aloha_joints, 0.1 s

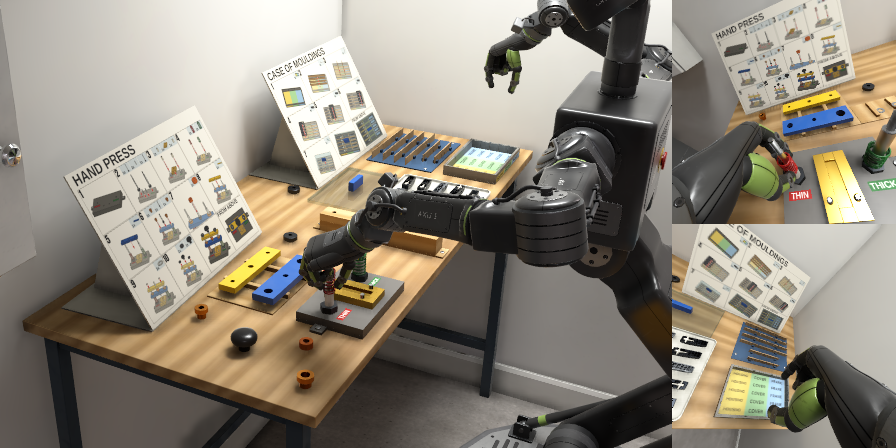R joints 117 98 -84 129 79 -93 48, 342 -419 232, 0 1 -100, 94 -34 0, 27, tips 15 18 125, 15 75 126, 7 44 74, -10 40 66, -21 39 60. L joints 50 102 -63 126 68 -38 59, 394 390 82, 9 -27 -96, -96 -26 -2, 15, tips 15 -32 124, 23 -63 125, 7 -61 125, -10 -43 56, -22 -42 51. Torso joints 340. Base. Camera -184 1580 828, 39 -81 -43, -90 -44 2
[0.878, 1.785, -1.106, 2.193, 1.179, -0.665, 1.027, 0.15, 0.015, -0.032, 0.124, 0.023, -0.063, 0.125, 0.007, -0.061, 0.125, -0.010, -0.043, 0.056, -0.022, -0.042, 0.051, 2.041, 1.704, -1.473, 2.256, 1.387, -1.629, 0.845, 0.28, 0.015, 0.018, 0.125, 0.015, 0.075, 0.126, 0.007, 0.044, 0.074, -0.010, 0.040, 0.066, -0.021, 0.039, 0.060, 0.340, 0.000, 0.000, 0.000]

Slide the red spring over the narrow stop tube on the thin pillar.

[0.880, 1.779, -1.102, 2.194, 1.174, -0.672, 1.033, 0.01, 0.016, -0.041, 0.121, 0.022, -0.057, 0.124, 0.006, -0.057, 0.123, -0.011, -0.043, 0.056, -0.022, -0.042, 0.052, 2.041, 1.704, -1.473, 2.256, 1.387, -1.629, 0.845, 0.28, 0.016, 0.018, 0.125, 0.015, 0.076, 0.126, 0.006, 0.044, 0.074, -0.010, 0.040, 0.065, -0.021, 0.039, 0.059, 0.340, 0.000, 0.000, 0.000]
